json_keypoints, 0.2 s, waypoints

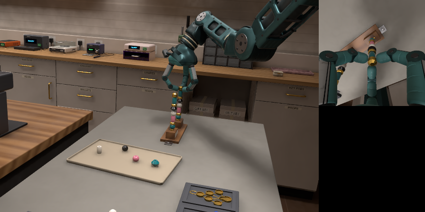R 374 -437 1018, -1 0 -100, -96 -26 1, 19, tips 0 -17 136, 16 9 136, -15 9 137. Camera 377 664 1265, 6 -96 -27, -99 -8 6
{"arm": {"points": [374.6, -436.8, 1138.1, 392.5, -431.4, 1018.0, 355.2, -441.6, 1018.3], "thumb": [0.0, -17.0, 136.5], "index": [15.7, 9.1, 136.4], "middle": [-15.3, 8.8, 136.7]}}

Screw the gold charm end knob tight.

{"arm": {"points": [375.0, -436.8, 1138.0, 389.8, -423.7, 1018.0, 360.5, -450.4, 1018.0], "thumb": [0.0, -18.5, 136.4], "index": [16.0, 9.1, 136.3], "middle": [-15.6, 8.9, 136.7]}}
